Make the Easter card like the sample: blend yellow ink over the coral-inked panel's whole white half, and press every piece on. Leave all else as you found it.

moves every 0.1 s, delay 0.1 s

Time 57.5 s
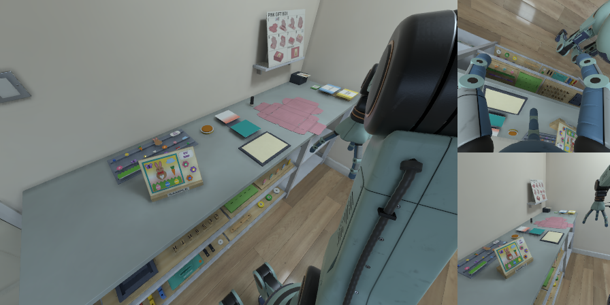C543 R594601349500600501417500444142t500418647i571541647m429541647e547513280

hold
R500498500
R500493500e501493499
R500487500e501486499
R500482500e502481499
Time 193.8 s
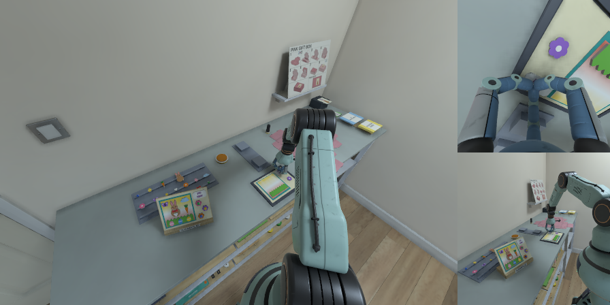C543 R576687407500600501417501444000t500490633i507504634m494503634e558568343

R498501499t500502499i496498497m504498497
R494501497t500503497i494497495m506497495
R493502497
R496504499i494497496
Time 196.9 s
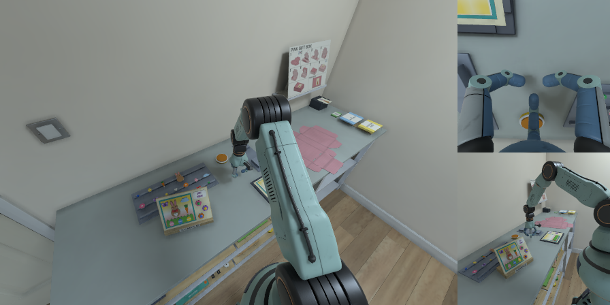C543 R506680397500600500400500497032t500476633i521512632m479512633e518557337

R438500492500515501500
R438500492500515501500
R438500492500516500500
R438500491500516500500
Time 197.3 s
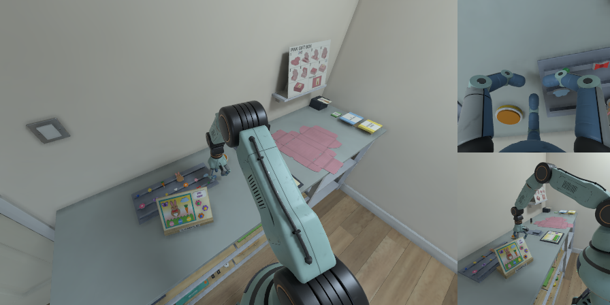C543 R479680394500600500402500520032t500476633i521512632m479512633e504561334

R438500490500515501500
R439500487500515501500
R440500483500516501500
R441500478500516501500
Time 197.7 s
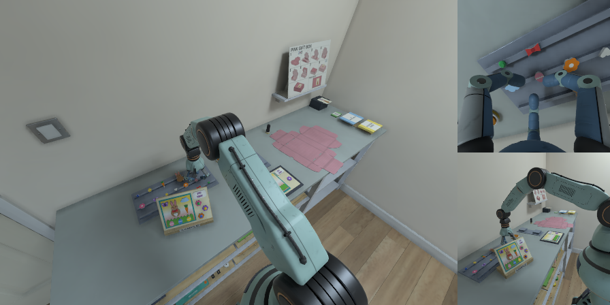C543 R448680387500600500411500546032t500476633i521512632m479512633e490569329

R443500473500515501500
R446499468500515500500
R450499464500514500500
R451499462501514501500
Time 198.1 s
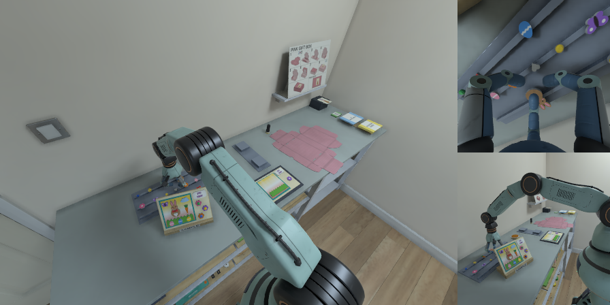C543 R426680376500600500422500563032t500476633i521512632m479512633e478574321

R452500461500514501500
R453499461500514501500
R454499463500514500500
R463499470500511500500
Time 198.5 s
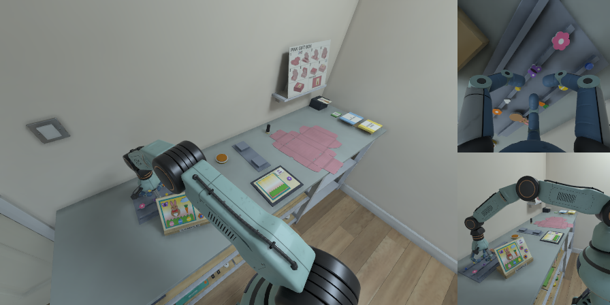C543 R405679358500600500437500578032t500476633i521512632m479512633e467580311

R475500479500507501500
R487500490500504501500
hold
R500500500
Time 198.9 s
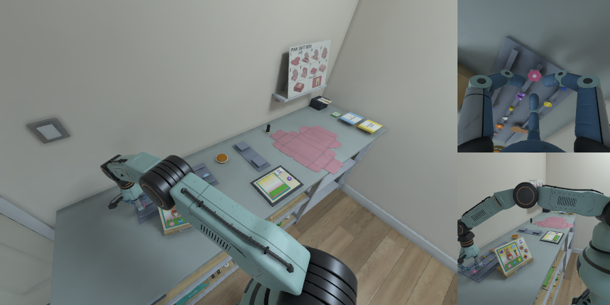C543 R396679351500600500445499584032t500476633i521512632m479512633e464583308

hold
hold
hold
hold
R500509501
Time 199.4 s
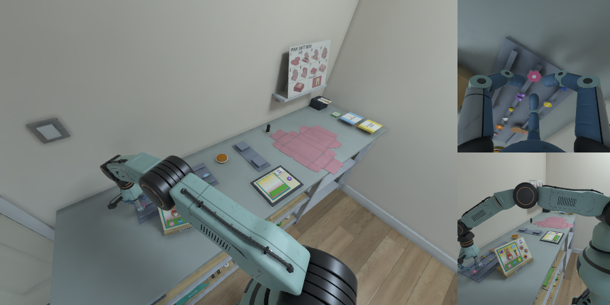C543 R396679351499600500445499584032t500476633i521512632m479512633e464583308

R499517501499500499500
R499518500
R500515500
R500508500
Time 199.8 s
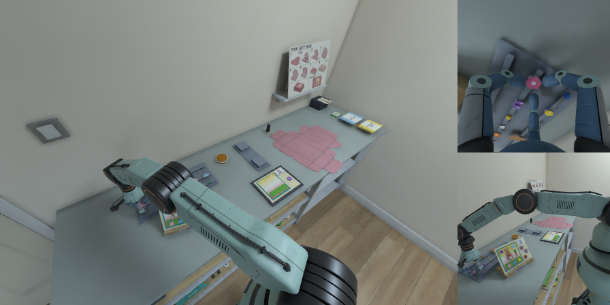C543 R396687351500600499445501584032t500476633i521512632m479512633e463590309

hold
hold
Rt500505500i496498500m505497500
hold
Ri496497500
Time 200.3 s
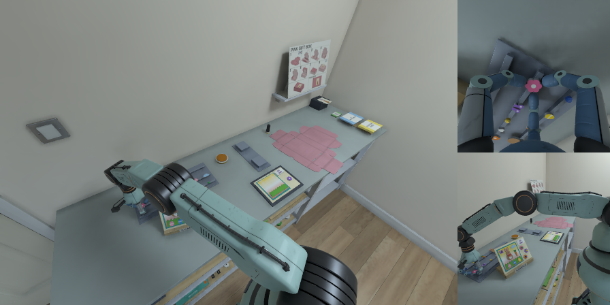C543 R396687351500600499445501584026t500480633i518511633m482511633e463590309

Rt500503500i496497500m505497500
Rt500503500i496497500m505497500
Rt500499500i496498500
Rt500500499i498499499m502499498
Rt500503498i496498497m504497496
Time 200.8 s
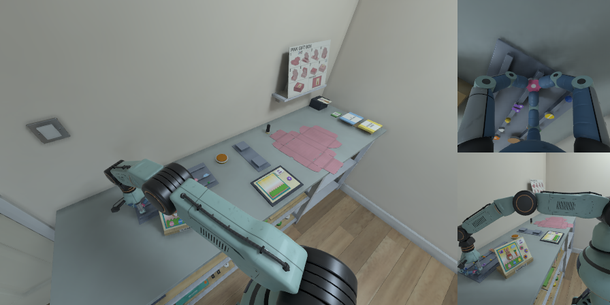C543 R395687351500600499445501584020t500481633i515508633m485508633e463590309

Rt500503498i496498496
R500500500
R500498500i496498497
R500496500
R501492500
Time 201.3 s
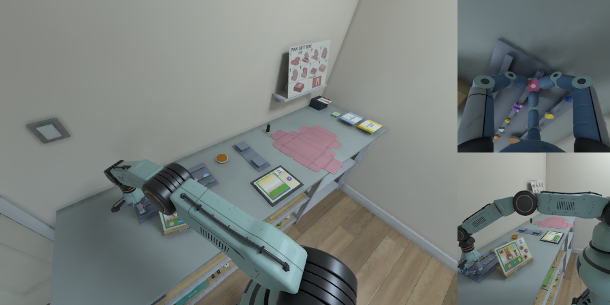C543 R396686351500600499445501584019t500481632i515508632m485508633e463590309

R505484503
R513479507
R530484516
R547492525
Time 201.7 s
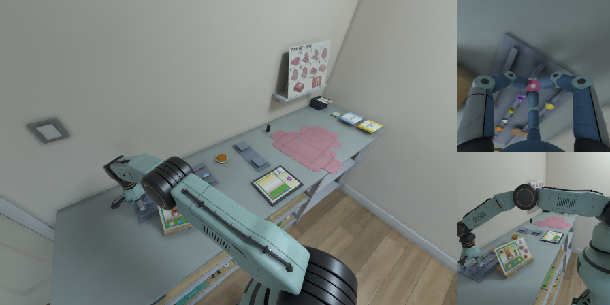C543 R400680353500600500445500584019t500481632i515508632m485508633e467579311

R555498529
R556499529
R556500529
R557500530
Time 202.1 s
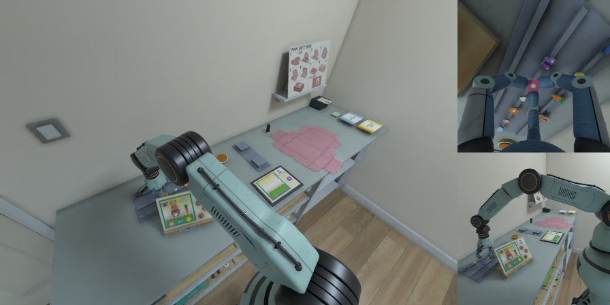C543 R427679367500600500445500584019t500481632i515508632m485508633e479566319

R557500531
R557500530
R558500530
R557500530
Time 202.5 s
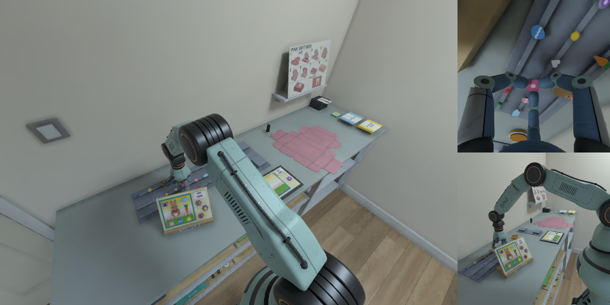C543 R449679379500600500445500584019t500481632i515508632m485508633e492561326

R557499528
R558500526
R560500522
R562500517
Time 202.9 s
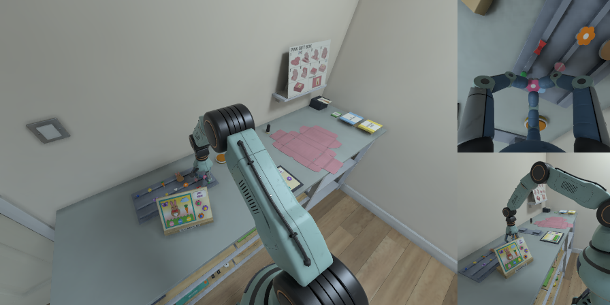C543 R475679391500600500445500584019t500481632i515508632m485508633e506559333

R562499511
R563500507
R564500504500500500500t500503498i496499499m505498498
R564500502
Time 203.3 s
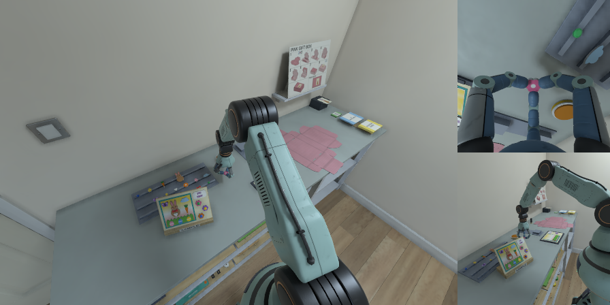C543 R503679396500600500445500584019t500481632i515508632m485508633e521554336

R564500501
R563500501
R564500501
R564500501
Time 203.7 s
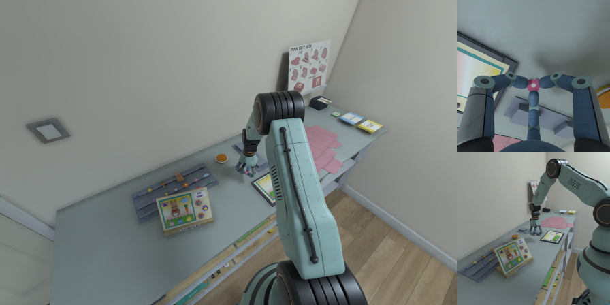C543 R532679396499600500445500584019t500482632i515509633m486509633e536552337

R564500501500499499500
R563500501
R563500501
R559502501
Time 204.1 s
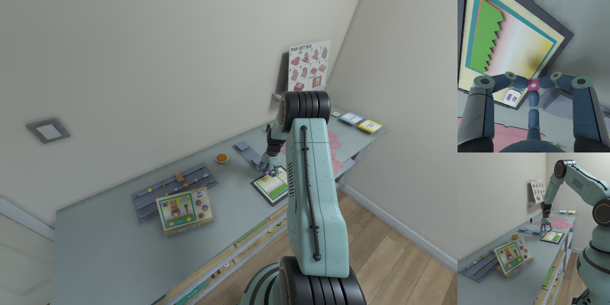C543 R561679397500600500444500583019t500482632i515509633m486509633e551554337

R541510500
R523516500
R508512500
R502504501
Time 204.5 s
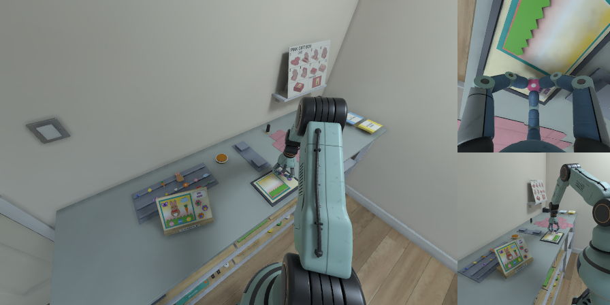C543 R576683397500600500444500583019t500482632i515509633m486509633e558559339

hold
hold
Ri496497497m505498496
hold
hold
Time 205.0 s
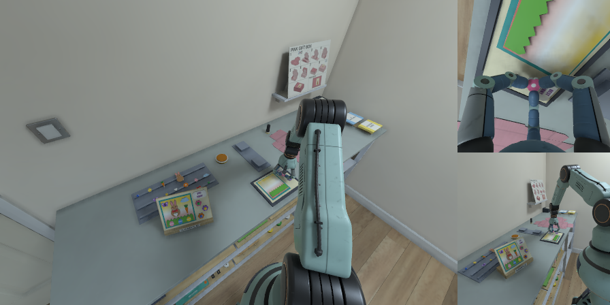C543 R576683397500600500444500583019t500482632i515509633m486509633e558559339

R500507500500501500500
R500513500
R500513501
R500509500
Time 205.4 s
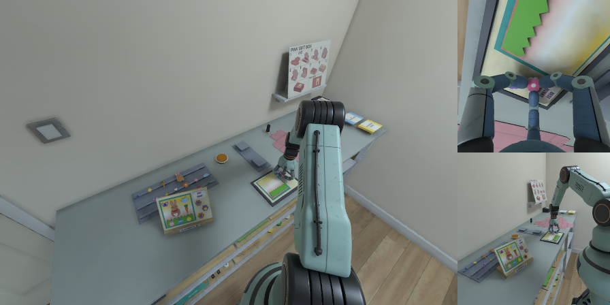C543 R576687397500600500445500584019t500482632i515509633m486509633e559562340

hold
R500502500t500502499i497498498m504499498
Rm503499498
hold
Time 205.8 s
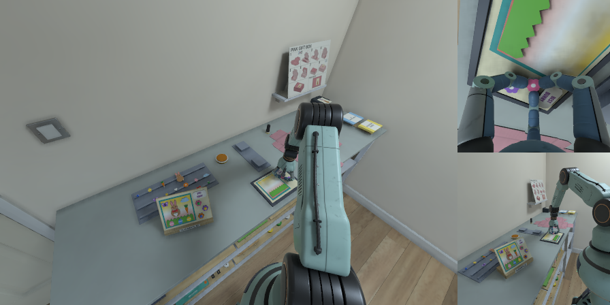C543 R577689397500600500445500584019t500481632i515509632m486509632e559562341

Ri498499499m503499499
Rt500501500i499500500m501500500
Rt500499500i501500500m499501500
Rt500496500i503502500m497502500
Ri504502500m496502500
R500500500
Rm497501500
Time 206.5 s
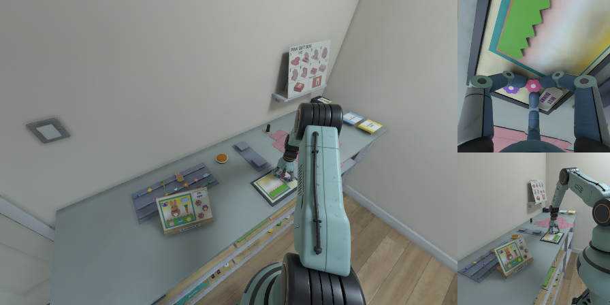C543 R576689397500600500445500584027t500478632i519510632m482510632e559562341

Rm498501500
R500499500
R500496500
R500494500
R500495500
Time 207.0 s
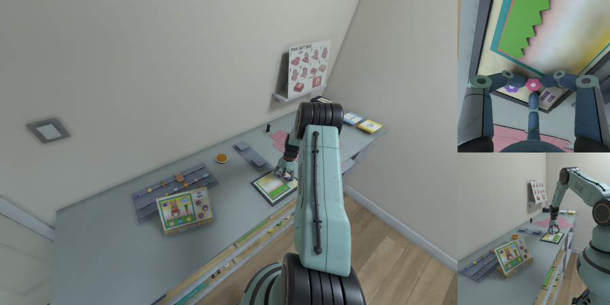C543 R576687397500600500445500584029t500477632i519511632m481511632e559561340

hold
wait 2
Rt500505500i496498500m504498500
hold
Rm504498500
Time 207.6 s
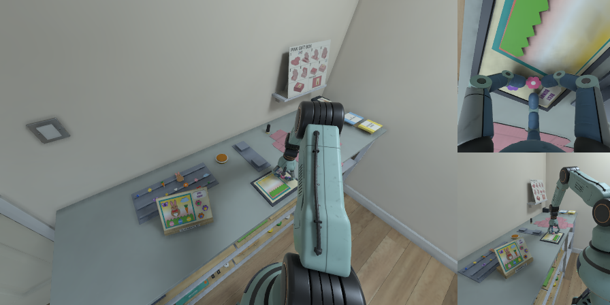C543 R576687397500600500445500584025t500480632i518510632m482510632e559561340

Rt500503500i496498500m504497500
Rt500503500i496498500m504497500
Rt500503500m504497500
Rt500503500i496498500m504498500
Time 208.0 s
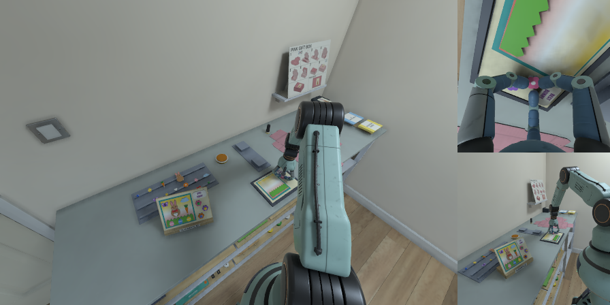C543 R576687397500600500445500584015t500484632i513508632m487507633e559561340

Rt500504500i496498500m504498500
Rt500504500i496498500m504498500
Rt500504500i496498500m504498500
Rt500504500i496498500m505498500
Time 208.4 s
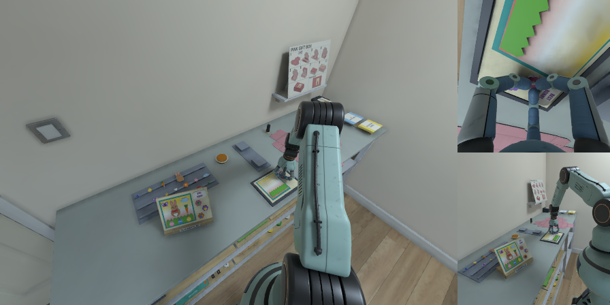C543 R576687397500600500445500584006t500488632i509505632m491505633e559561340

Rt500504500i496498500m505498500
Rt500504500i496497500m504498500
Rt500505500
R500502500t500502499i497498498m504498497
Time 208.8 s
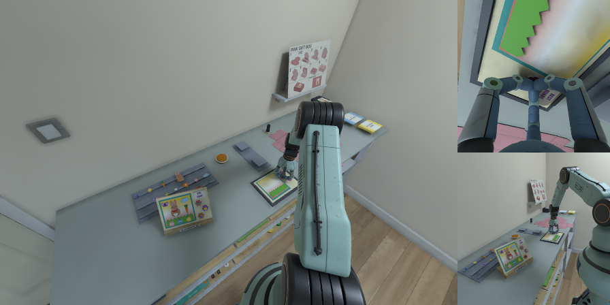C543 R576687397500600500445500584000t500493634i507504634m494504635e559561340

R500505500t500503498i495497497m506497496
R500506500m506496496
R500507500i495497497
hold
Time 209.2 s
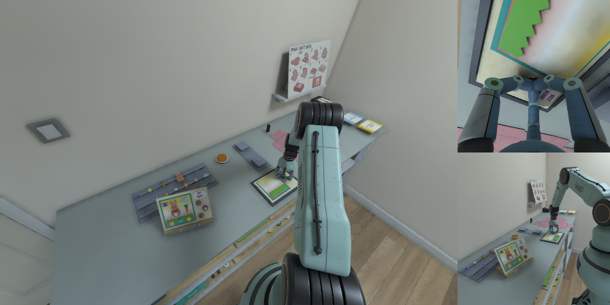C543 R577688398500600500445500584000t500492633i507503633m494503633e559562341

R500507499
hold
Rm505498498
Ri496498498
R500504499t500502499
R500498499
R500496499
R500497500
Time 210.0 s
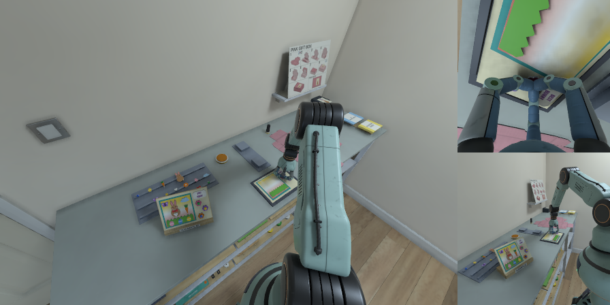C543 R577687397500600500445500584000t500492633i507503633m494503634e559561340

hold
hold
Rm504498496
R500499500t500500499i498499498m502499497
R500497500t500493500i505503499m495503499
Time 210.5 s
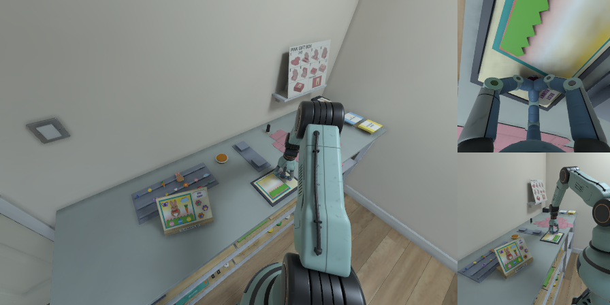C543 R577686397500600500445500584000t500492633i507503633m494504634e559561340

R496491500t500486501i513507499m487508499
R488484500500498501500t500485500i515508500m485509500
R473484501500494501500t500489500i511506500
R454492503500489500500t500495499
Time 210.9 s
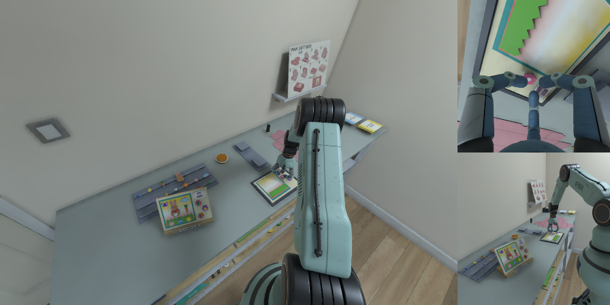C543 R570681397499600500442500581029t500477633i520511632m481511633e555556338

R441498503500487499500m498501500
R436500503499486500500
R436500503499486501500t500501500i500501500
R437500503500486501500
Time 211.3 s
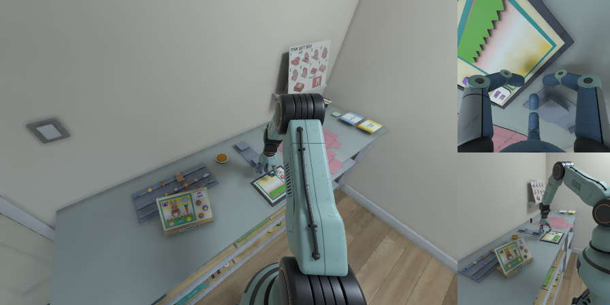C543 R543680399500600499426501567033t500475632i521512632m479513633e540555339

R438500502500486500500
R437500501500486500500
R436500499500486501500
R438500496500486501500
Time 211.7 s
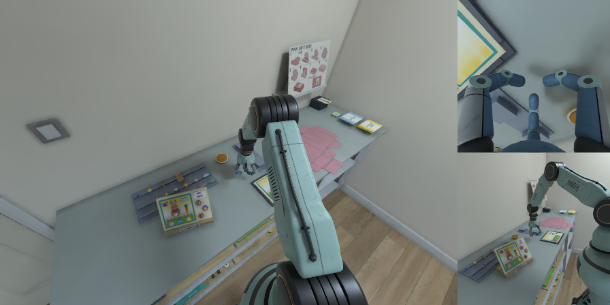C543 R515680399500600499413501550033t500476632i521512632m479513633e525557338

R438500492500486501500
R437500488500486501500
R439500486500486500500
R439500484500486500500
